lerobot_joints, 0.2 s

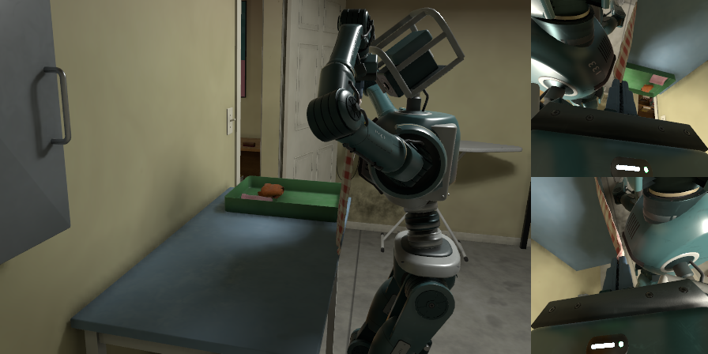R joints 145 56 -78 118 -22 91 -6, 186 -128 467, -4 47 -88, -100 -1 4, 2. L joints 126 51 -55 118 -29 96 5, 187 127 465, -4 -47 -88, 100 -2 -3, 3. Torso joints 457. Base. Camera 137 1330 561, 22 -94 -25, -97 -23 2
{"right_j1.pos": 145.3, "right_j2.pos": 56.5, "right_j3.pos": -78.0, "right_j4.pos": 117.8, "right_j5.pos": -22.3, "right_j6.pos": 91.2, "right_j7.pos": -6.0, "right_grip.pos": 2, "left_j1.pos": 126.2, "left_j2.pos": 51.5, "left_j3.pos": -54.9, "left_j4.pos": 118.1, "left_j5.pos": -29.3, "left_j6.pos": 96.5, "left_j7.pos": 5.0, "left_grip.pos": 2, "t1.pos": 457.2, "forward.pos": 0.0, "left.pos": 0.0, "turn_left.pos": 0.0}

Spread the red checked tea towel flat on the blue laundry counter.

{"right_j1.pos": 142.5, "right_j2.pos": 60.7, "right_j3.pos": -77.6, "right_j4.pos": 126.8, "right_j5.pos": -23.0, "right_j6.pos": 86.4, "right_j7.pos": -5.0, "right_grip.pos": 1, "left_j1.pos": 121.7, "left_j2.pos": 56.1, "left_j3.pos": -54.1, "left_j4.pos": 127.4, "left_j5.pos": -29.5, "left_j6.pos": 91.3, "left_j7.pos": 5.2, "left_grip.pos": 5, "t1.pos": 457.2, "forward.pos": 0.0, "left.pos": 0.0, "turn_left.pos": 0.0}
